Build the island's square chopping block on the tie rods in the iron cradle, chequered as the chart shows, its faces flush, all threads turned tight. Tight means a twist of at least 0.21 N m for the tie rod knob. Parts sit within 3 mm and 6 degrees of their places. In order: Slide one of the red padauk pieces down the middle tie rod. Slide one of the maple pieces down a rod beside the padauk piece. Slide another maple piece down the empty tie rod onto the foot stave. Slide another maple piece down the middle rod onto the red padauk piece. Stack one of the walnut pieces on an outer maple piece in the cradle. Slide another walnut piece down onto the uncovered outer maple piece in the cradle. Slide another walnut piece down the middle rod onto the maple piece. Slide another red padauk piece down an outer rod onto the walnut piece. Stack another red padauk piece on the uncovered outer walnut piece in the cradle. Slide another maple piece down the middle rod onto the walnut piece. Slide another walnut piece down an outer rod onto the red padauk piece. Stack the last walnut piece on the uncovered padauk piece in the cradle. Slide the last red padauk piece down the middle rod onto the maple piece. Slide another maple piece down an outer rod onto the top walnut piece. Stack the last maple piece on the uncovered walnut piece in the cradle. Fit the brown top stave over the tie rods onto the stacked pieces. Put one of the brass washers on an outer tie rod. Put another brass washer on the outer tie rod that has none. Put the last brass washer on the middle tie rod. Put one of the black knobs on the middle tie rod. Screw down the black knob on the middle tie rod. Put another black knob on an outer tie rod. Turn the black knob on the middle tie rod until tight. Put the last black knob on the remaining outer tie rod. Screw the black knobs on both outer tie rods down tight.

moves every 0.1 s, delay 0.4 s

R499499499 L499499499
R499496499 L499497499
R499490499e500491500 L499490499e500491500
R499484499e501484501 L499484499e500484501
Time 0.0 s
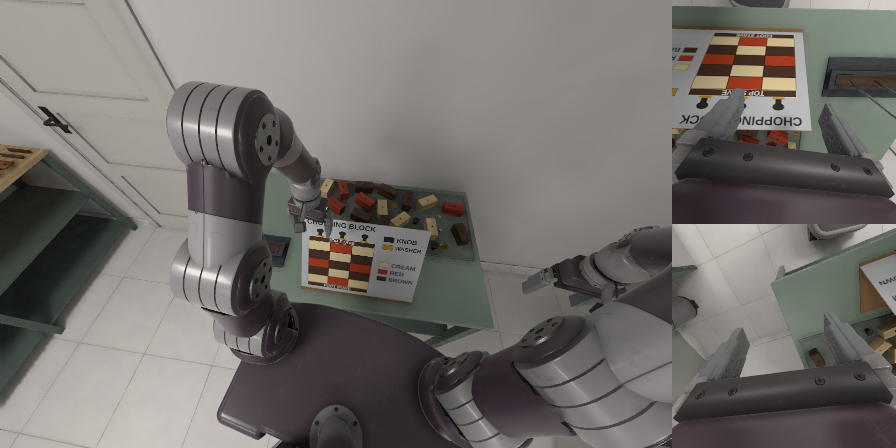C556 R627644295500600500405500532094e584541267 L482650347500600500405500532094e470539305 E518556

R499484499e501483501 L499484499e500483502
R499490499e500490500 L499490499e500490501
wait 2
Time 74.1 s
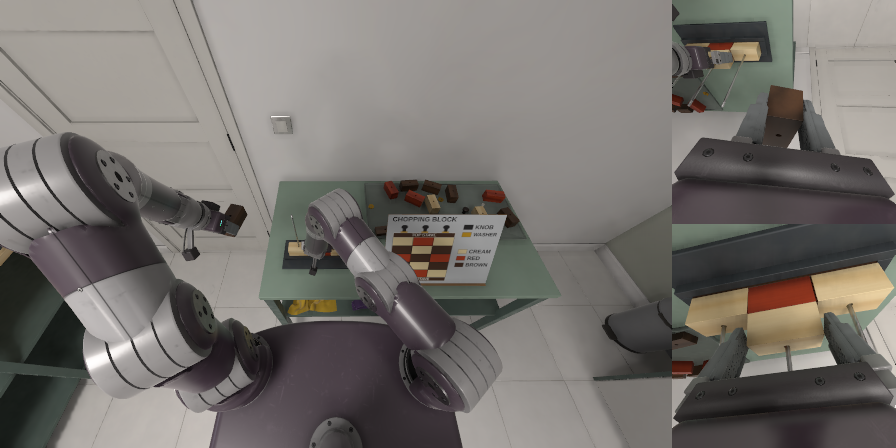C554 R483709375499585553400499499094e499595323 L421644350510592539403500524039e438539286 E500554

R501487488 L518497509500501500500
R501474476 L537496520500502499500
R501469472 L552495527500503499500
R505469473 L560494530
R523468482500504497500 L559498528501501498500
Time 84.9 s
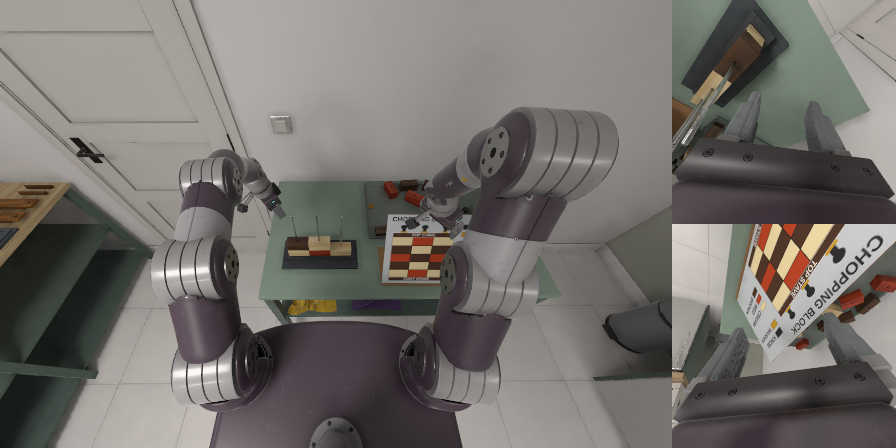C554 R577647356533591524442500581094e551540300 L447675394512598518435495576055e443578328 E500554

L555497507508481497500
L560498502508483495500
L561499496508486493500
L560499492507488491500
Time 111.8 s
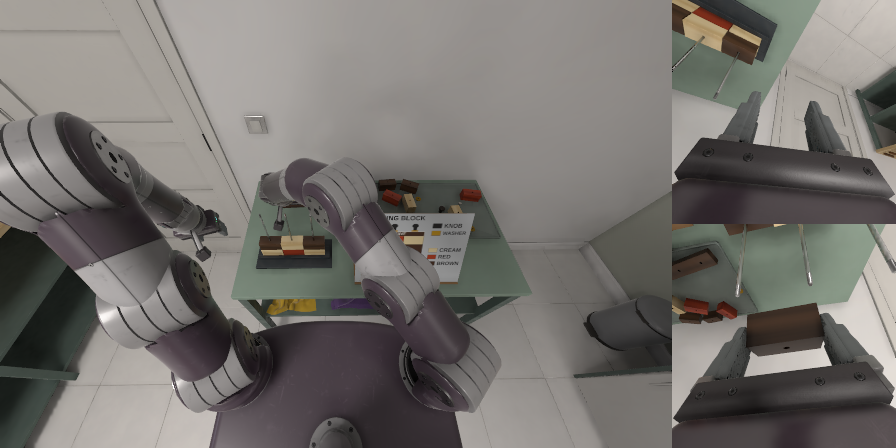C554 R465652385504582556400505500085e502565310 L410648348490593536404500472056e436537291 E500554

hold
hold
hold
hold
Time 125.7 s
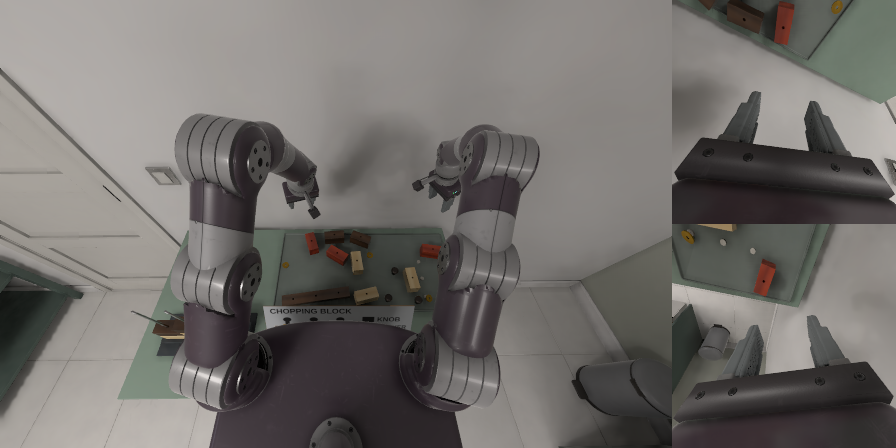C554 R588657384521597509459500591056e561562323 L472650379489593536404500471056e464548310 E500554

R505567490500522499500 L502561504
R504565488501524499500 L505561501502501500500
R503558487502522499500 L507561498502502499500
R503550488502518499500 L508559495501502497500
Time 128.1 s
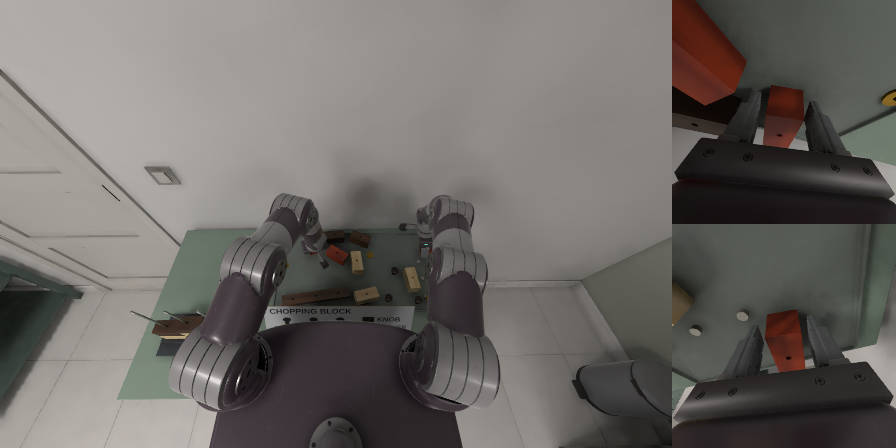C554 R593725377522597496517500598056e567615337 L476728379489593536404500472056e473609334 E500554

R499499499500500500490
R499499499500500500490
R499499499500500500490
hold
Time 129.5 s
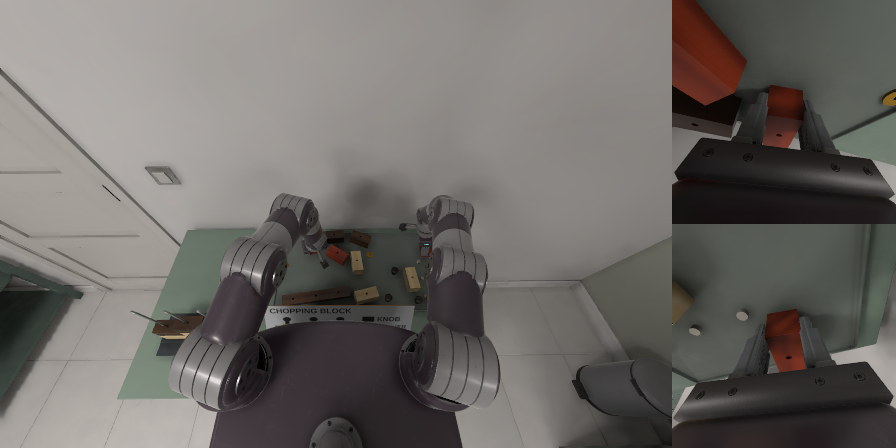C554 R593725377522597496517500598039e567616337 L476728380489593536404500472040e473609334 E500554

R448457485492486505500 L467445481495508495500
R443459484493482505500 L466445477496510495500
R443460485494479505500 L467445475498511495500
R443460486496476506500 L469446472500512497500
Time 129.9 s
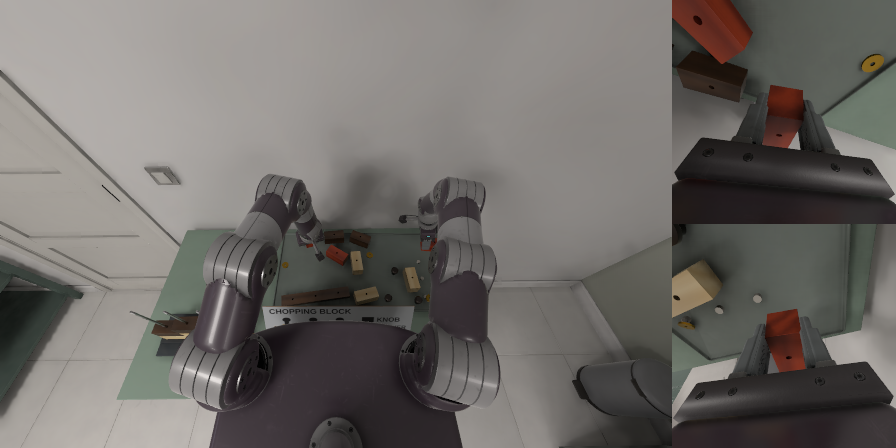C554 R589710376521598495514502599039e564596336 L473711379491593535404501474040e469590331 E500554

R443460488498473506500 L471445470501513498500
R443460489500471506500 L472445468503514500500
R443460490501469506500 L474448467505514501500
R443460490502467505500 L478453469506514502500
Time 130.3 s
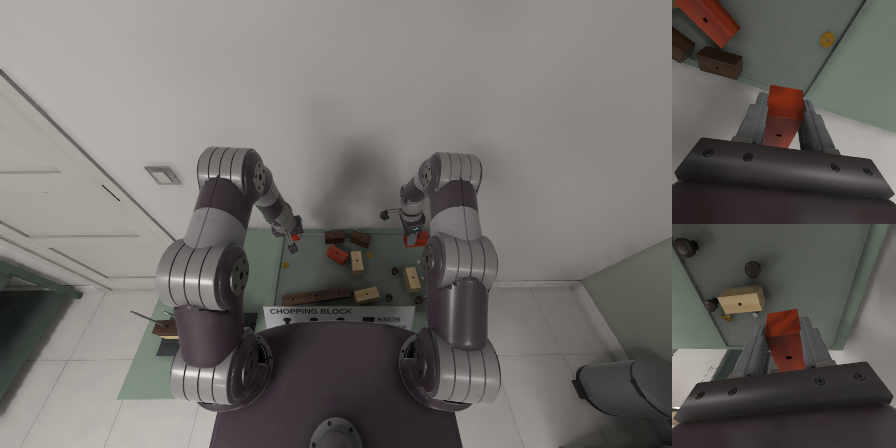C554 R565690369516598491485512598039e551577332 L459684370505595530401509489040e454566321 E500554

R444460489504465505500e486484486 L482461472505512503500e497481450
R444461488505463505500e480471471 L487472479504509503500
R443461486506462504500 L492481485503506503500
R443461483506461504500 L496489493
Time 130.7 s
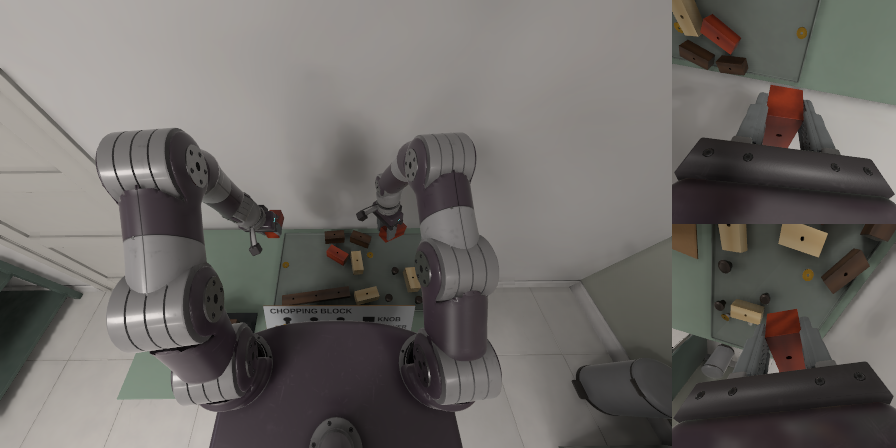C554 R540673365511599497444509582039e538561323 L447659358513593534401510510040e445547301 E500554

R445463480505461503500
R451467478505464502500 L501499499500501500500
R459471478504469502500
R471478481503477502500
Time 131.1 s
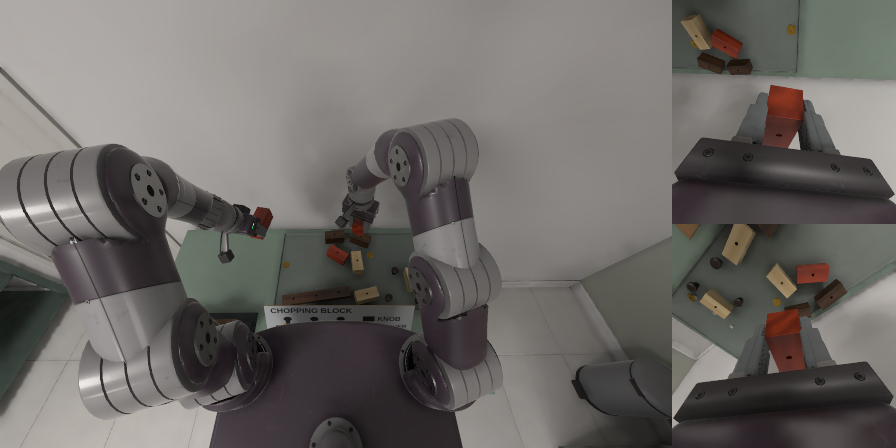C554 R515656361504600509409500541039e528549310 L441647350514591539403505524040e444540285 E500554

R481485487502484501500 L501498499
R491493493
hold
hold
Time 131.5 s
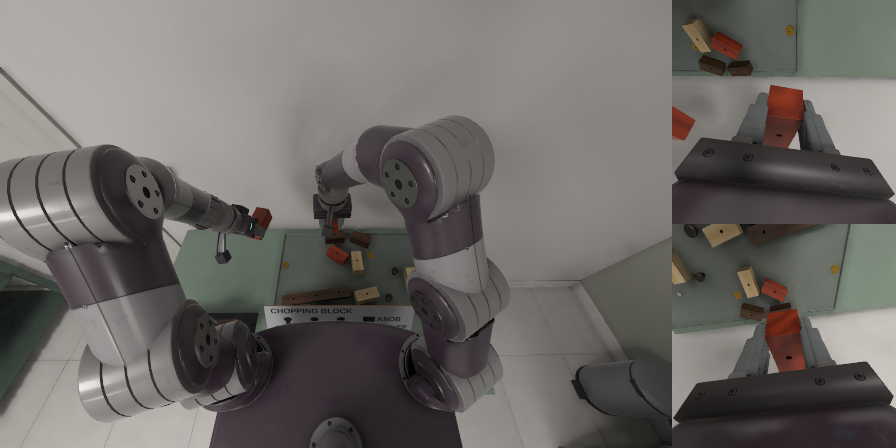C554 R494642352495599516401497488039e524542297 L440646349514591538403504526040e445540284 E500554

hold
hold
hold
R502498498500499500500 L502498498
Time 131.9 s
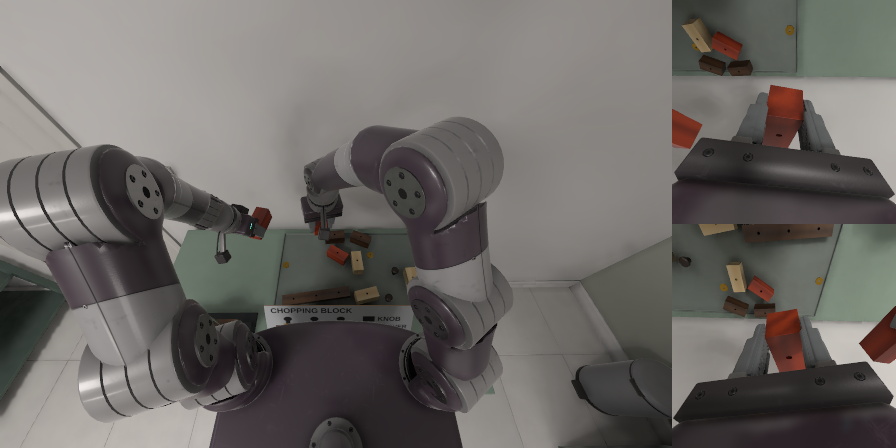C554 R488639349492598516403496474039e523540294 L440646349514591538403504526040e444540284 E500554

hold
L502498499
hold
hold
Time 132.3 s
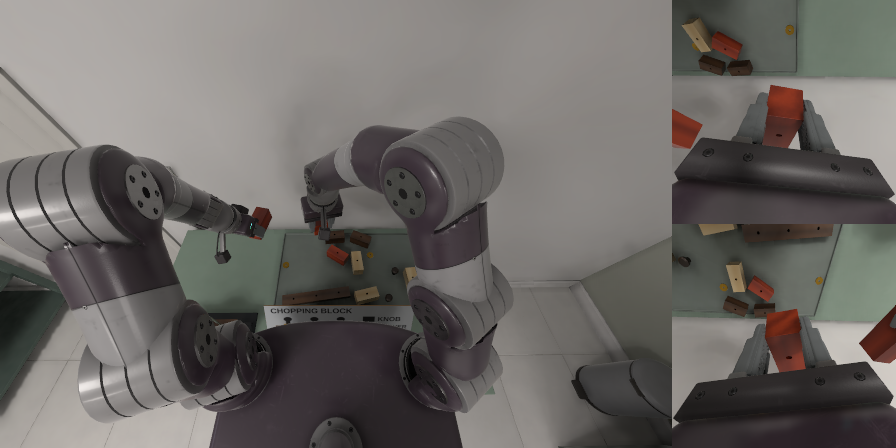C554 R488639349492598517403496474039e523540293 L440646349514591538403504526040e444540284 E500554

hold
B497504500
B492511500
B485520500
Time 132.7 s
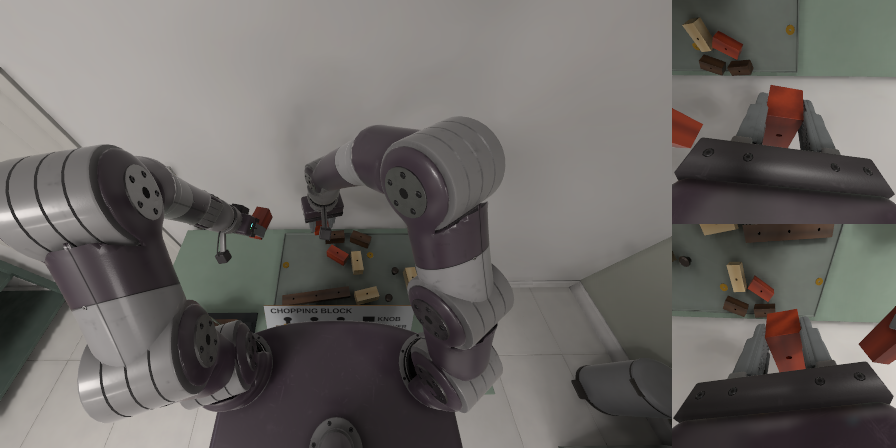C554 R488639348492598516404496474039e524540293 L441646349514591538403504526040e444540284 E500554

R497498496501500500500 B480527499
B475534499
B470540499
B466546499
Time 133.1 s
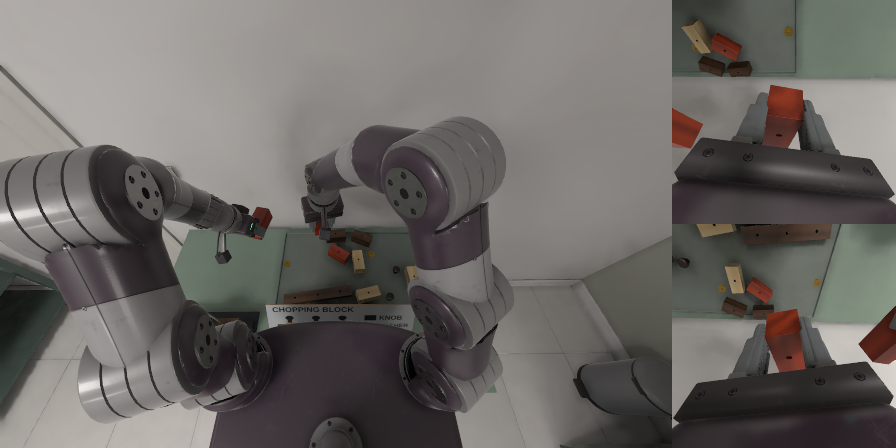C554 R488639348491598516404496474039e522540292 L440646348514591538403504526040e443540283 E500554

B464549499
B461552499
B460553499
B460554500
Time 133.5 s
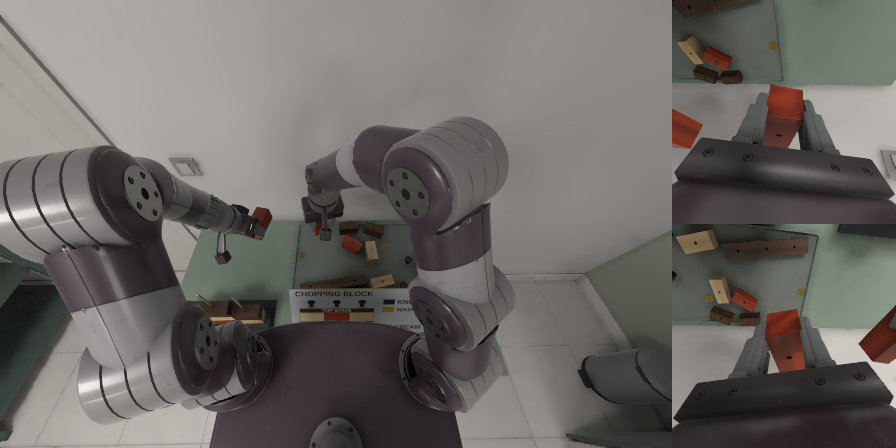C554 R488639348491598517404496474039e526540294 L441646348514591538403504526040e447540285 E500554

B461553500
B462551499
B464547499
B467543499
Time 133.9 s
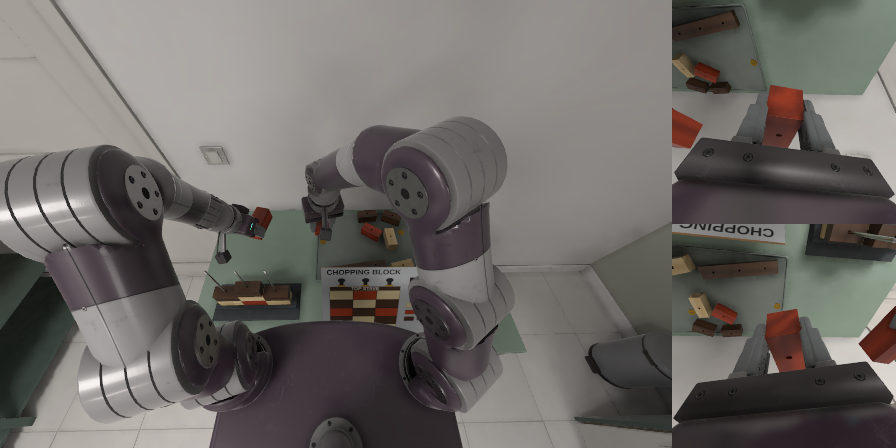C554 R489639348491598517404496474039e527540295 L441646349514591539403504526040e448540286 E500554

B472538499
B477532499
B482524500
B488516500
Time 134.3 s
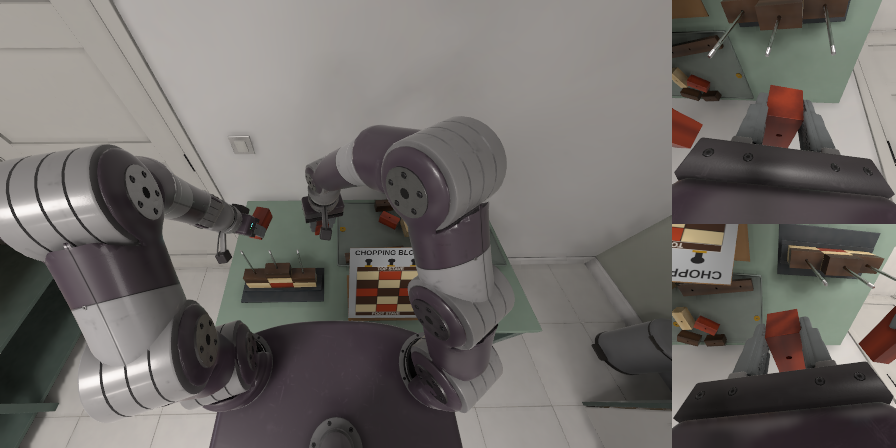C554 R489639349491598517404496474039e527540295 L441646349514591539403504526040e448540286 E500554

B494508500
hold
hold
hold
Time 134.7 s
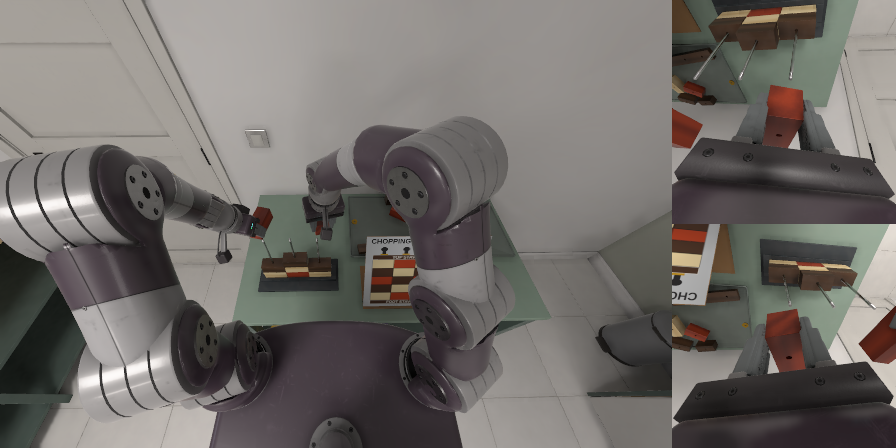C554 R490639349492598517404496474039e526540295 L442646349515591539403504526040e447540286 E500554

hold
hold
hold
hold
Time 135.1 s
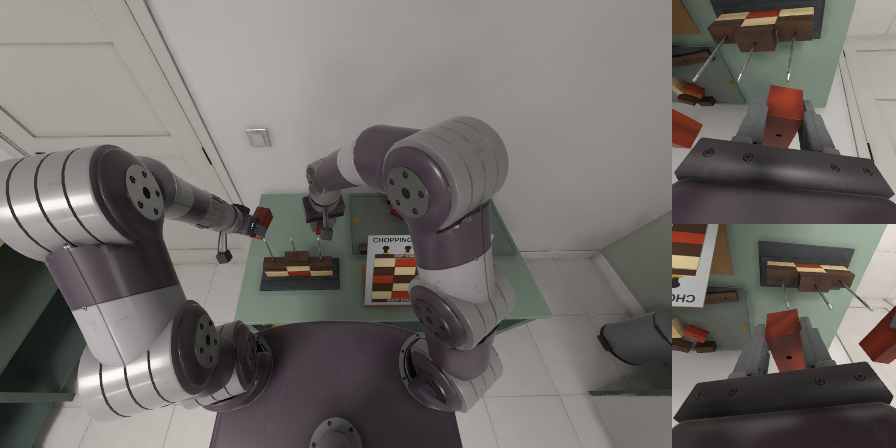C554 R489639349491598517404496474039e524540293 L441646349514591539403504526040e445540284 E500554

hold
hold
hold
hold
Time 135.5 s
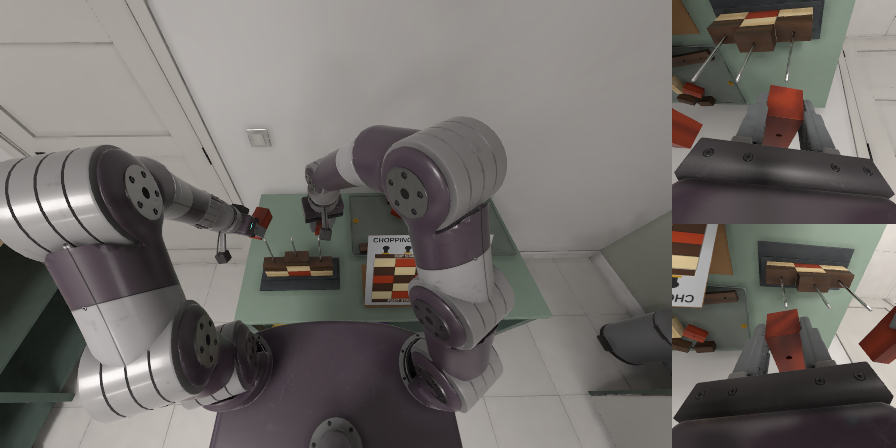C554 R489639348491598517404496474039e524540293 L441646349514591539403504526040e445540284 E500554

hold
hold
hold
R498522495500500500500 L499514495
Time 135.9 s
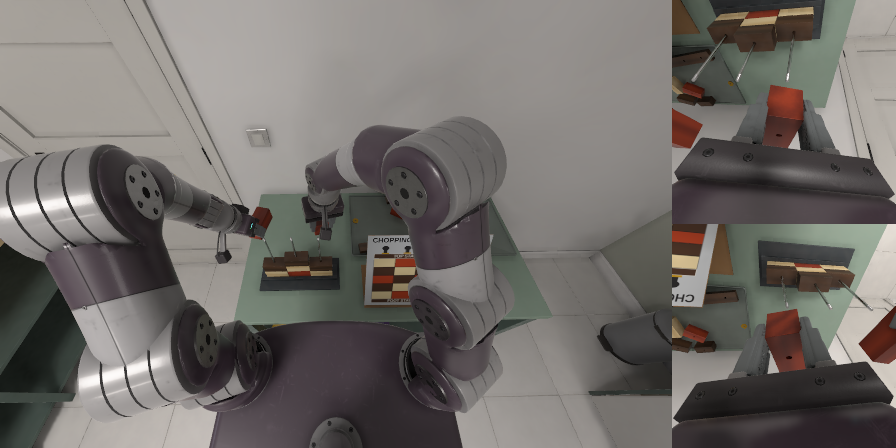C554 R489639348491598516404496474039e524540293 L441646349514591538403504526040e444540284 E500554

R495542492499500499500 L498527492
R496536494 L498525494501500500500
R499521497 L499516496
R501510497 L500508497
R502504498 L502504497
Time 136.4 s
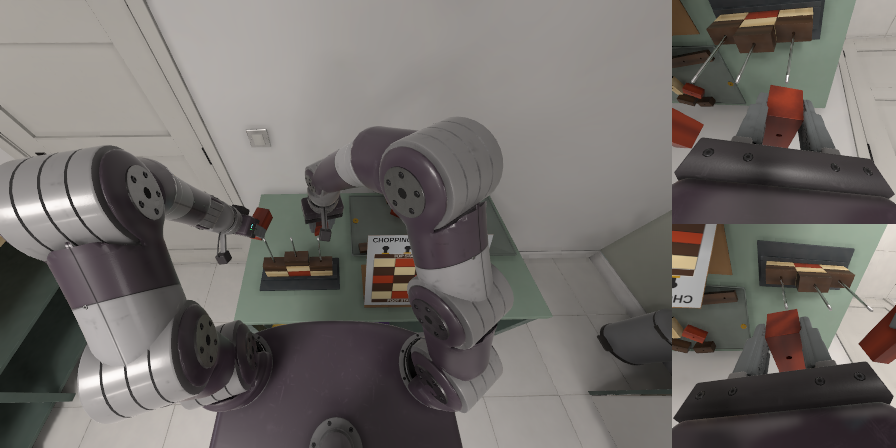C554 R488643348491598516404496474039e522541295 L440649349514591538404504526040e444541285 E500554

R502503498 L502504498
R501505499 L501505499
R501504499
L501500499
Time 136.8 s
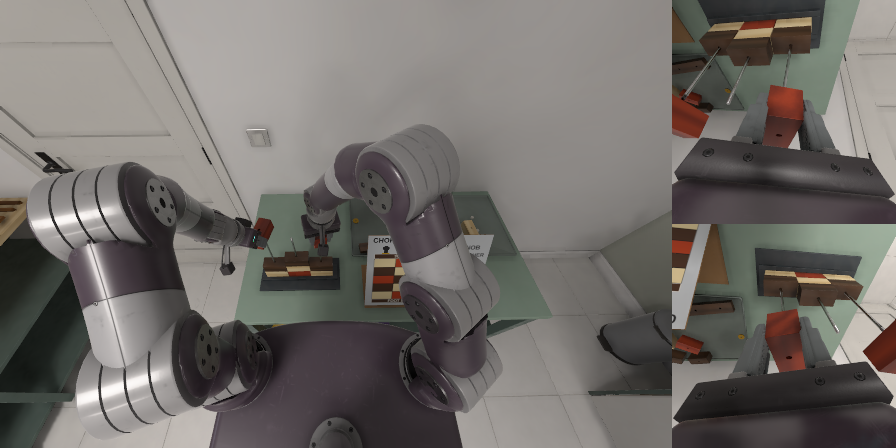C554 R487654346492599515404497474039e518546299 L440657347515591539404504526040e443547287 E500554

L501499498
hold
R501499499
R501502500 L500502498e498501504
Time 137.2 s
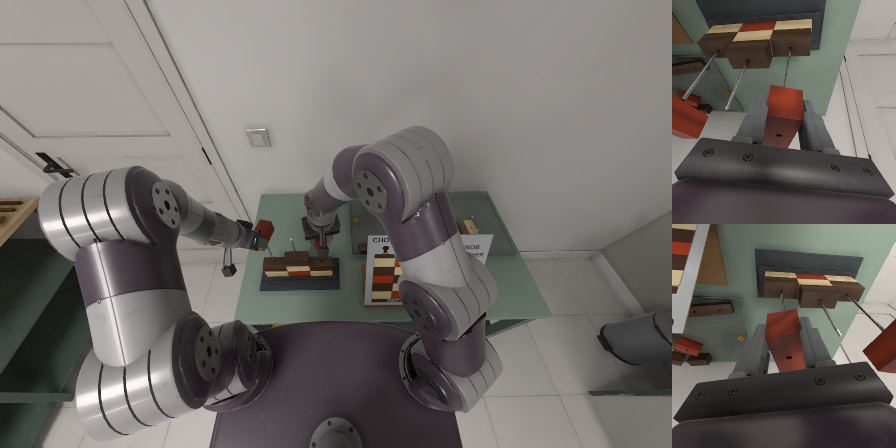C554 R487657347492598515404497474039e517547301 L440659347514591539404504526040e443549288 E500554

R501505501 L499505498e497503505
R501509501 L500509498e497506506
R502512500501498500500 L500513498500502501500e497509508
R503514499504488500500 L499514500498512503500e494509515
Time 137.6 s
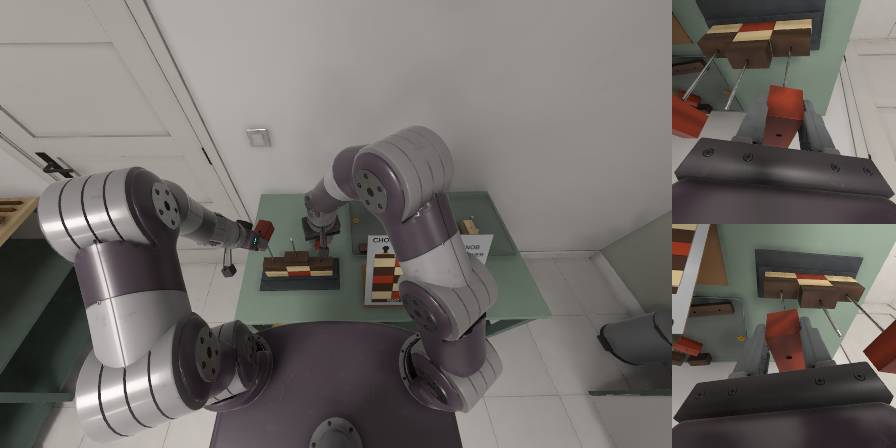C554 R487657346492598516404497474039e517547301 L440659347514591539404504526040e443549288 E500554

R505516499506478498500 L497514501497523505500e490508521
R506516501504473498500 L495514503499527504500e487511521
R507515502502472500500 L495514504500528502500e486514518
R507515504501472500500 L496514503501528501500
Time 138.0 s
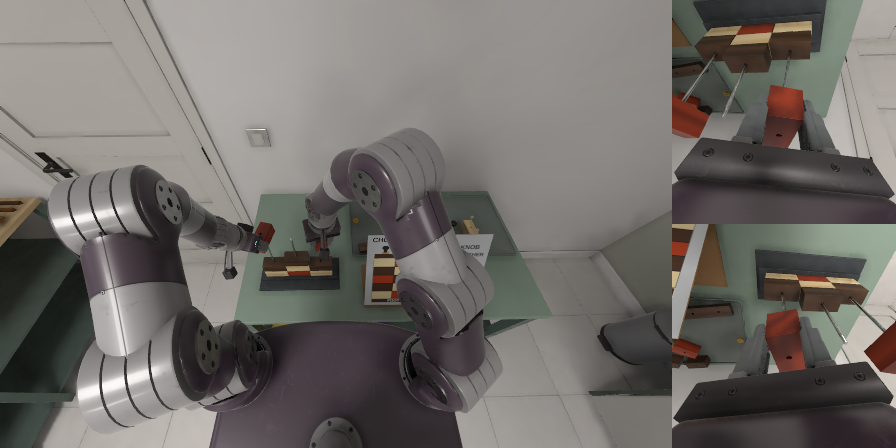C554 R487660347492599515404497472039e516549303 L439663347515591539404504527040e441551291 E500554

R507515504500471499500 L496514503501528500500
R506515505500471500500 L496514504500528500500
R505515505500471500500 L497515505500528500500
R505515506501471500500 L498515505501527500500
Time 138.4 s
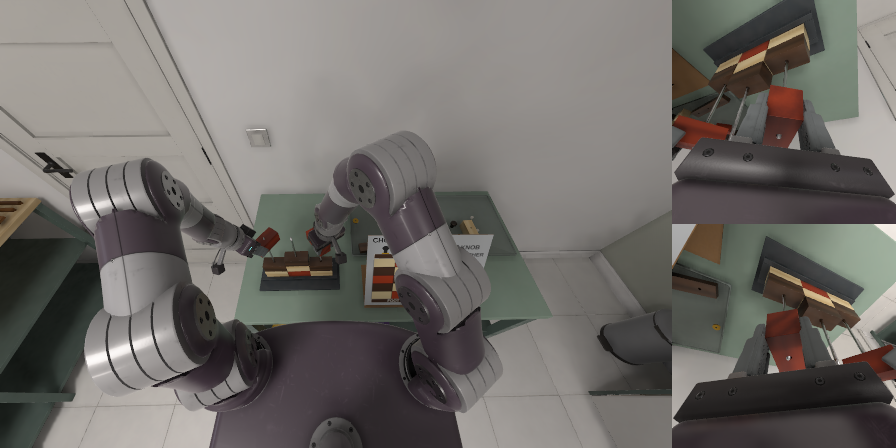C554 R489668348487598517421500439039e516552307 L437670348524593529421501562040e436556299 E500554

R504515506501472500500 L498515505501527500500
R503514506501472500500 L499514506501528500500
R502514505500474500500 L500513505501526500500
R502511503500483500500 L500511503501515501500
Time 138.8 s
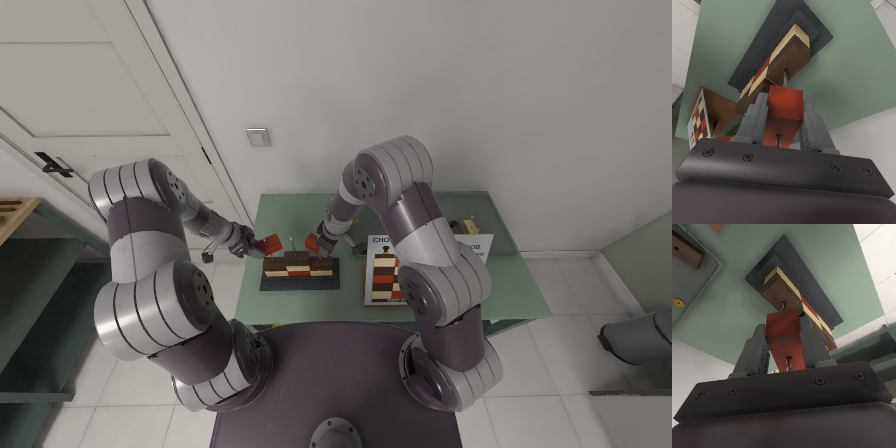C554 R492675350481598509455500411039e518559313 L435677350534593516455501590040e429564308 E500554

R503508500 L499508500
R503510498501500499500 L500510498
R502513498 L501513498500500501500
R502510498 L500509499
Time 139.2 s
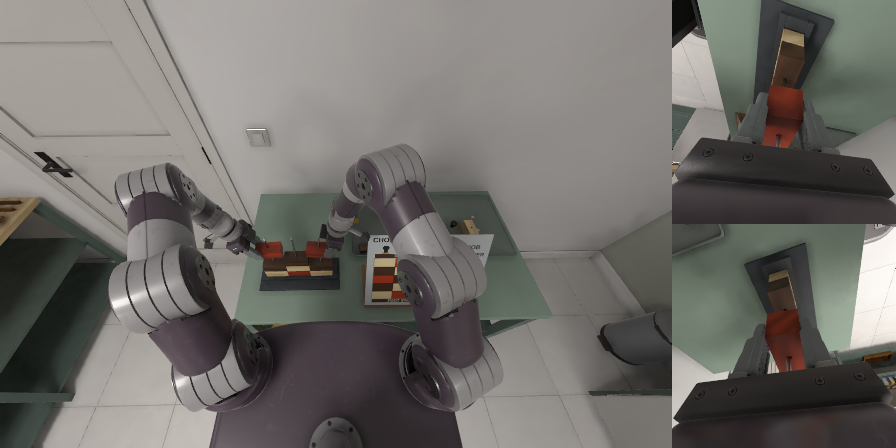C554 R493682353479598501495500400039e520566319 L435684353538592501496501600040e427573316 E500554

hold
R502499498500500500500
hold
hold
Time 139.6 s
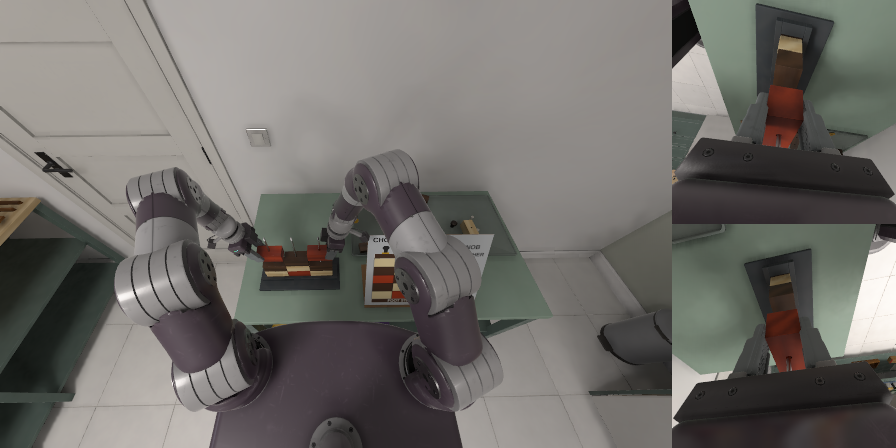C554 R493686354479598500500501400039e519571322 L434689353537593500500500600040e427577319 E500554

R501512498 L501511499501500500500
R501524499 L501523499
R501521499500500501500 L501520499
R501511499500500501517 L501511499500500499516
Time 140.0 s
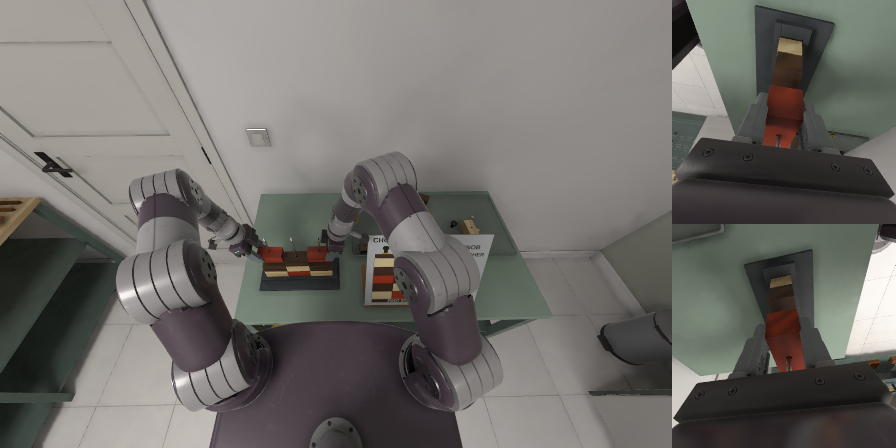C554 R493688354479598501500501400039e519571322 L434691353537593499500501600040e426578319 E500554

R501504498 L502504498
hold
hold
hold
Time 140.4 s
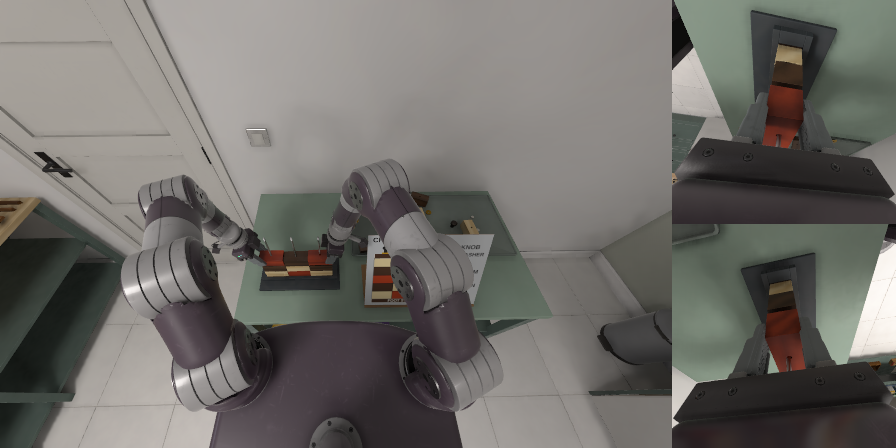C554 R493695354479598500501501400039e518578324 L434697353537593500501500600040e425584321 E500554

hold
hold
hold
L501499499
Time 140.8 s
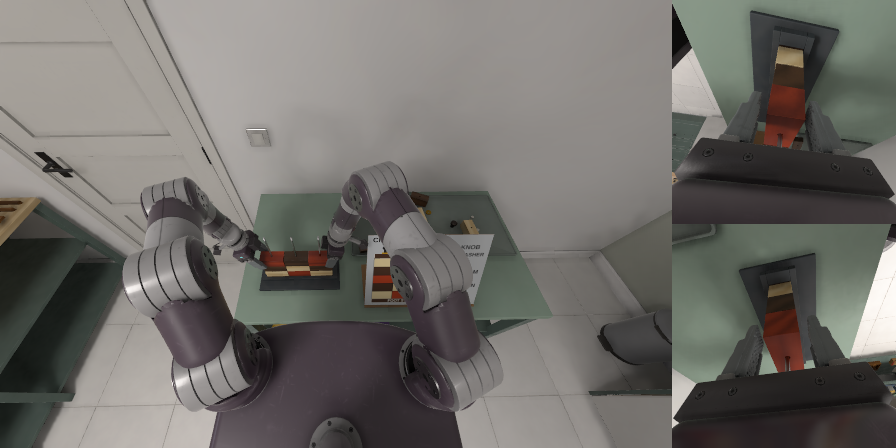C554 R493697354479598501500501400056e517579325 L435699353538592500501500600056e425585322 E500554

hold
L501499500
hold
hold
R501479499 L493477499
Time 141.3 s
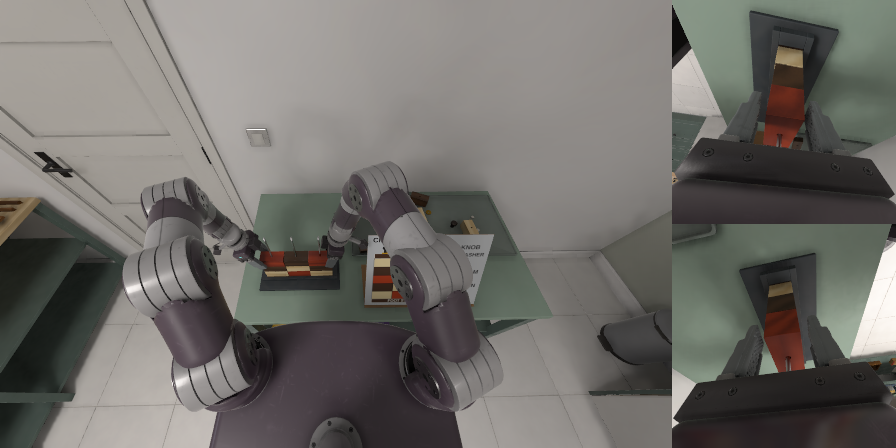C554 R493697354479598500500501400056e518579325 L435699353538592500501500600056e425585322 E500554

R503459500500501500500 L487455498500499501538
R513455503500506501500 L494448497502495507500e512457479
R526458507500512502500e511482495 L508451497504491512500e526454474
R541462512501517502500 L530461497504489513500
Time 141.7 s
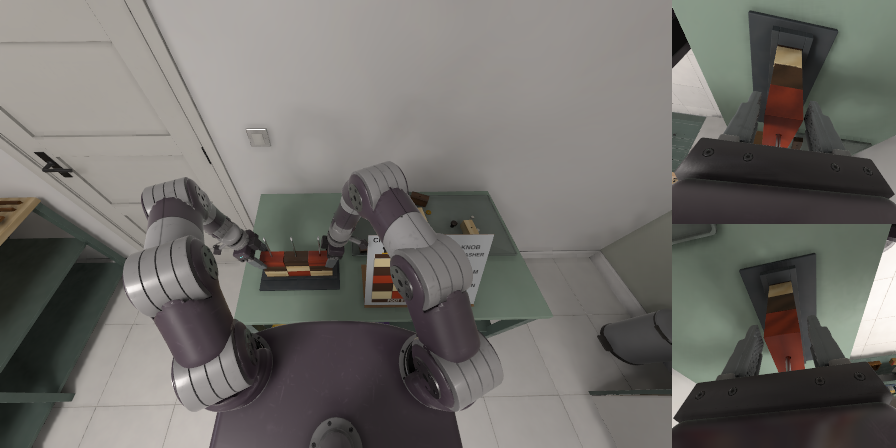C554 R493696353479598500500500400056e518579324 L434698353538592499501500600056e425585321 E500554

R552466513502522503500 L549471497504489512500
R557470511501524503500 L560481498503492507500
R558473507501524502500 L564489499501496501500
R558475503501525502500 L565494500499498497500
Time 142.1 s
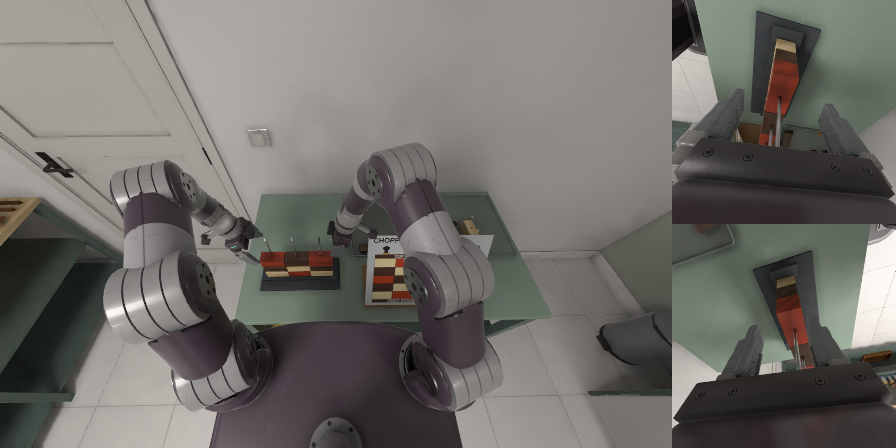C554 R499680356478597503491501400056e525565320 L433680353529596506493496600094e431568313 E500554

R559476498501526502500 L565496501499500495500
R559477493502526502500 L566496501499501494500
R559478489502525502500e527481478 L567494501499502493500e516502501
R560479485502526502500 L568492501499503493500e528507499
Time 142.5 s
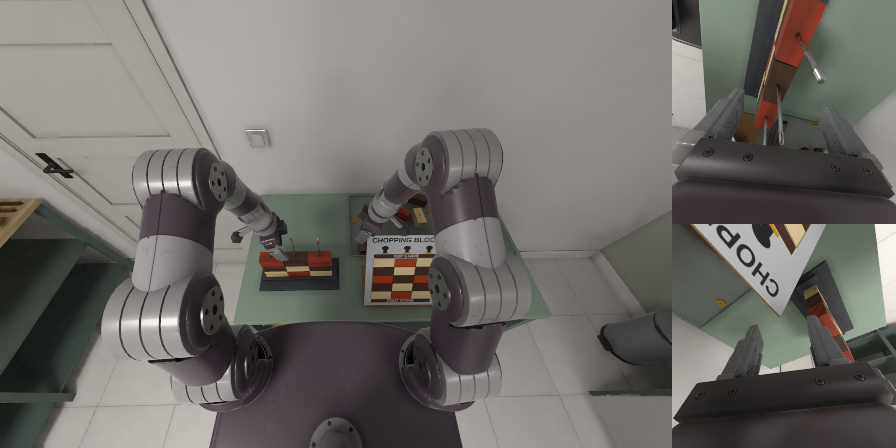C554 R524665361476596515454502411056e539554314 L460671353517598513481490598094e448557307 E500554

R558480481502526501500 L567491501499503493500
R551483479501524501500 L567489499499503492500
R543486480501521501500 L566486498499503491500
R531490484501516500500 L565483496499503490500
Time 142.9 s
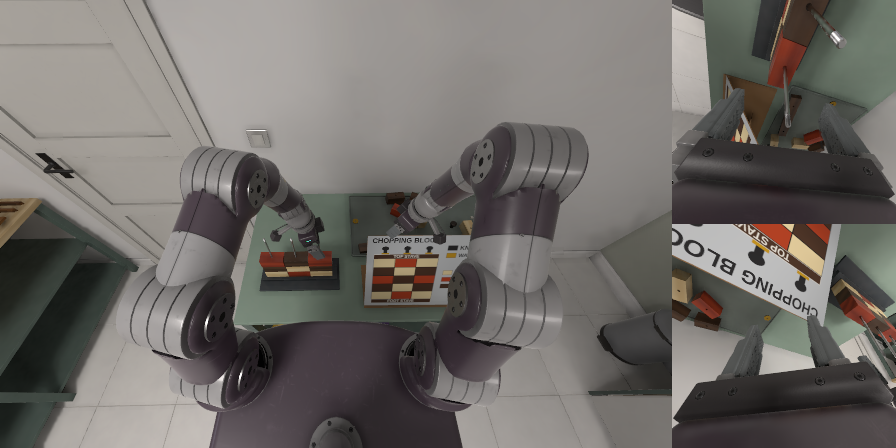C554 R550656357479594526424501435056e553547304 L489670353525596510482494598094e462558308 E500554

R520493489500510500500 L564481494500503490500
R509497494500505500500 L563479491500503491500
R502499498 L562477489500503491500
L556477488500503491500
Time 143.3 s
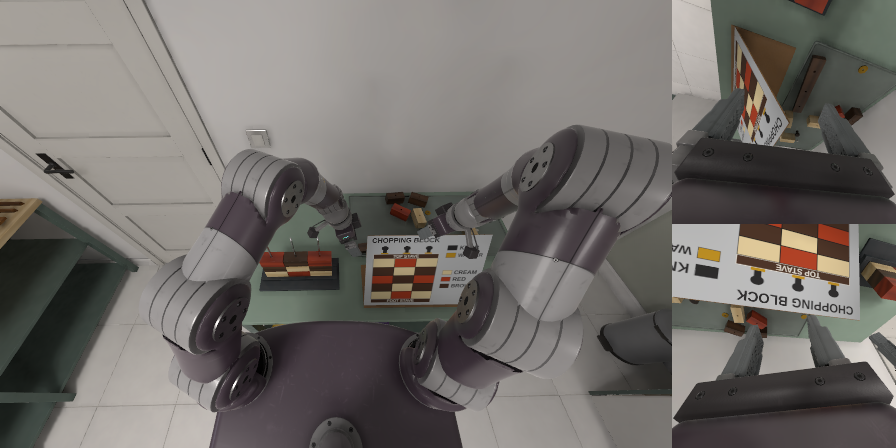C554 R571649350486593535407500464056e560541292 L518665352534594507486497599094e474559308 E500554

L546479488500502491500
L533483491500502493500
L522488494500502495500
L510494497
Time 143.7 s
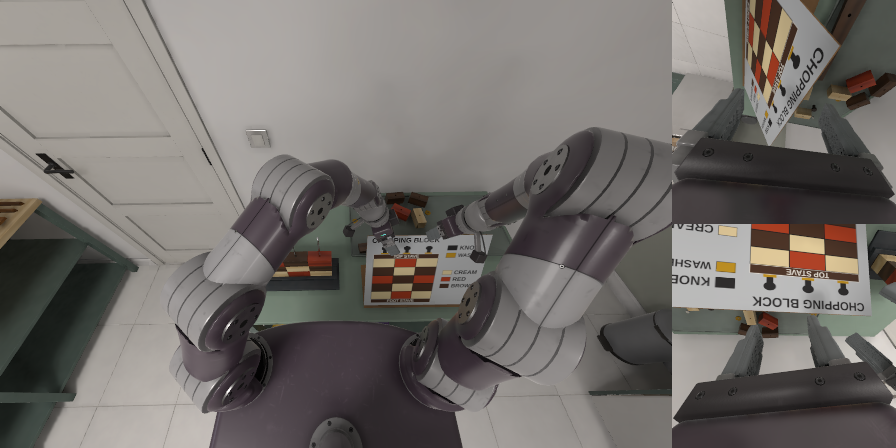C554 R575648348489593536404500470056e561540290 L545657348545589506490499599094e484560305 E500554

L502497498
hold
L499499499
hold
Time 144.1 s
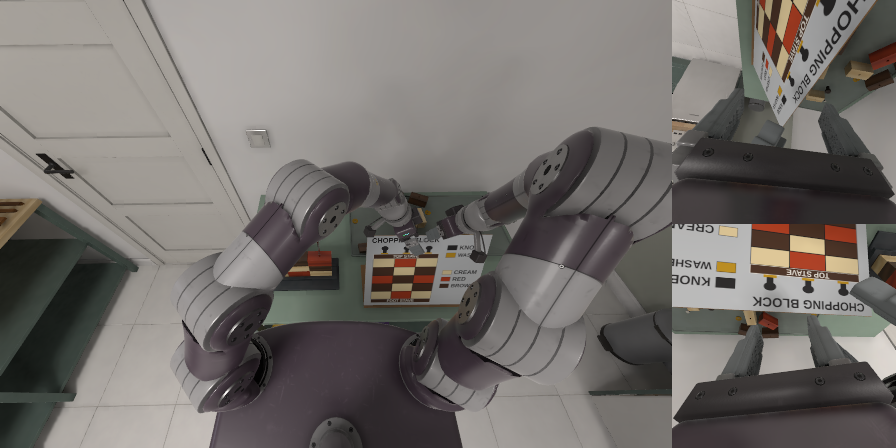C554 R575648348489593536405500470056e560540290 L559651345552585504492500600094e489560302 E500554

hold
L498499499
R497498499 L497499499
hold
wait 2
